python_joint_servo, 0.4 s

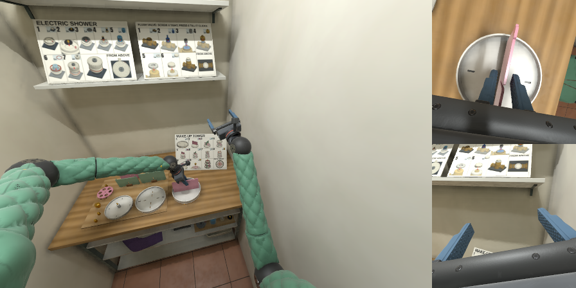R joints 21 -5 -18 117 17 -35 154, 816 47 1395, 85 48 24, 42 -87 26, 110. L joints 68 51 -100 94 -95 46 -32, 769 263 926, 10 -34 -93, -95 -30 1, 24. Torso joints 941. Base. Camera 152 13 1715, 80 6 -59, 8 -100 0
right.servo_j([0.363, -0.089, -0.319, 2.050, 0.300, -0.611, 2.694])
right.gripper.move(0.110)
left.servo_j([1.195, 0.888, -1.742, 1.638, -1.660, 0.809, -0.550])
left.gripper.move(0.024)
torso.move(0.941)
base.move(0.000, 0.000, 0.000)

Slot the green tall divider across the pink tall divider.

left.servo_j([1.257, 0.951, -1.727, 1.674, -1.599, 0.871, -0.595])
left.gripper.move(0.025)
